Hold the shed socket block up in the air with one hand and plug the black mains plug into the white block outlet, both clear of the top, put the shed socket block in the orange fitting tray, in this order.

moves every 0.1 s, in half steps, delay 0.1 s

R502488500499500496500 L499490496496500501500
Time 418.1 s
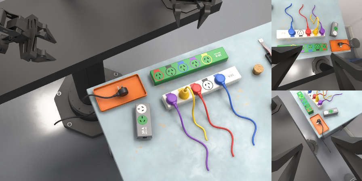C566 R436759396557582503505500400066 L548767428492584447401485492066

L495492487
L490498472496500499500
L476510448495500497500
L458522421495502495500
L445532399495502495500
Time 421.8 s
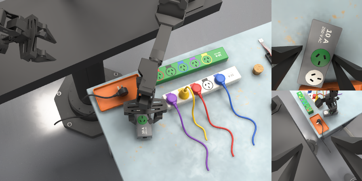C566 R436759396557582503506500400066 L513822361498599487401496489066

hold
L498480492497500503460
L498480492497500503460
L500482492496500501460
L500482492496500501490
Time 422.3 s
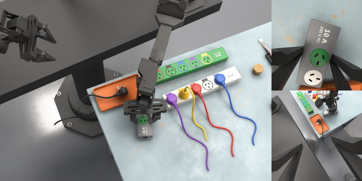C566 R436759396557582503506500400066 L513822361497599487401496489054

L500482492496500501490
L500466492494500501490
L499444488492498502500
L497426488490492502500
L497412486490484502500
L496412491490470502500
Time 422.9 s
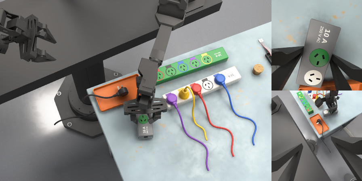C566 R436759396557582503506500400066 L513821361498599488401496486054

L495420495490456502500
L494432499490446502500
L492434502488440503500
L495438503488438503500
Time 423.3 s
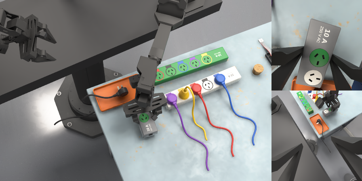C566 R436759396557582503506500400066 L514818362502599488408497460054

L497440503490438502500
L498440498488438503500
L498440498490438502500
L498440498488438503500
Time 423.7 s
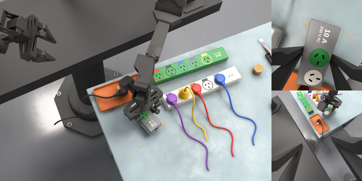C566 R436759396557582503506500400066 L514818364507599490430497429054

L495442503488438503500
L493446508490438502500
L492448512490438502500
L492446512490438502500
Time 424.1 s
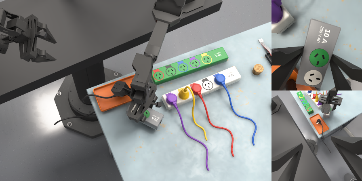C566 R436759396557582503506500400066 L514817366511599492461497408054

L492448512490438502500
L492450512490438502500
L492450512493438504500
L490452510493440504500
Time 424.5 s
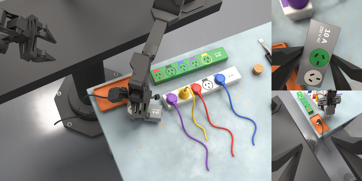C566 R436759396557582503506500400066 L514818369514599497498497400054

L490456510493444504500
L489466505491456504500
L488474501493472504500
L489476496
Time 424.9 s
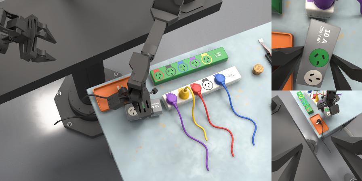C566 R436759396557582503506500400066 L513819372514599501529497404054

hold
hold
L496482493497500503500
L499494494500500502500
L501502494503500503500
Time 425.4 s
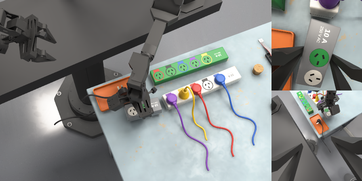C566 R436759396557582503506500400066 L513819372514599502532497405054

L505508493503500503500
L506504490501500504500
L506498489501500504500
L504494491
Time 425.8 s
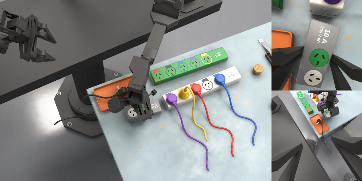C566 R436759396557582503506500400066 L513822373513599505532501405054

hold
hold
R516500497501496496484 L505494493498500502512
R533516493501490496500 L505490493497500503500
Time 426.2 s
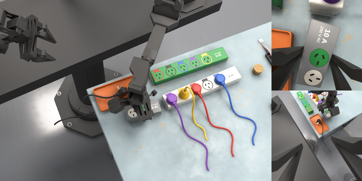C566 R436759396557582503506500400063 L513822373512599506531502405054

R560542483502484498500 L502470491493498508500
R581562476503478497500 L500444490490498512500
R594574471505476497500 L498410490487498525500
R603576467507476494500 L496380491485496536490
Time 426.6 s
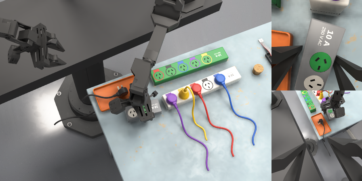C566 R444768394555583510518500402050 L513824373509599508532505405066

R608580468507478492500 L499372496491488545500
R610584468506480490500 L501376506500482549500
R612586467504484489500 L503384512510476553500
R612586467503488487500 L502386520516474556500
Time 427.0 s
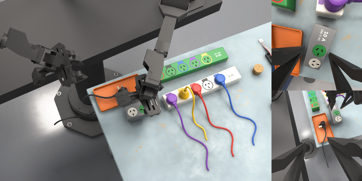C566 R460784390554582520533502405050 L513811374486599508536513408056

R608584468501492487500 L501388522520474555500
R603580473501494487500 L501386522520474555500
R586574483500496490500 L499386523520476555500
R568566493 L497386525519476557500
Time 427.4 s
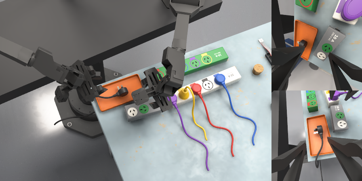C566 R476800386556579525539501408050 L513800378456588518543538418056

R549550500 L497386525519476557500
R536532504 L499386525521474557500
R526512505 L499386525520474555500
L502388526520476555500
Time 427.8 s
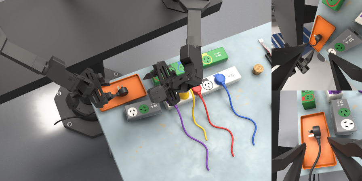C566 R482811385556579525539501408050 L513789382429567522539562432056

R516486499499500494500 L502388526520476555500
L504388528521476557500
L504388528520474555500
L504388526520474555500
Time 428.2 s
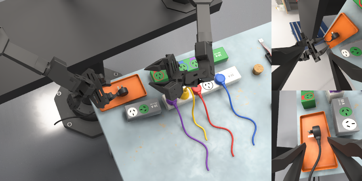C566 R482812386556579525539501408050 L513777386410540519526582449056

L504390526518474553500
L504396526517476551500
L505408523513480542500
L506422517507484533500
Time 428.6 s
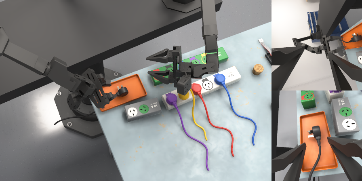C566 R482812386556579525539501408050 L514766390401511509507593464056

hold
L504454509496496511500
hold
hold
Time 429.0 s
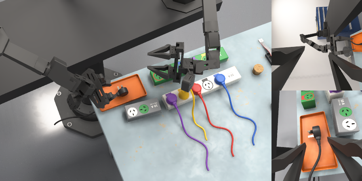C566 R482812386556579525539501408050 L514762391400500504499595469056

R516492499499502494500 L503464505
R518502500501504494500 L503464505492498502500
R525516501503506495500
R527526502503508495500
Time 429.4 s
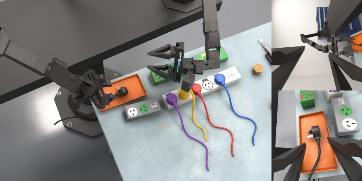C566 R483814385557578525538501408050 L514761391400500504498595470056

R529528504503506495500
R529524504
R528516504501502494500
R523506503
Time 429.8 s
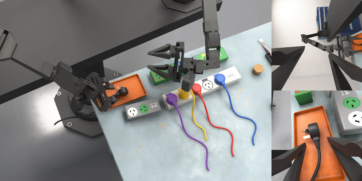C566 R485821386557578525536503407050 L514761391400500504498595470056

hold
R516488500
hold
hold
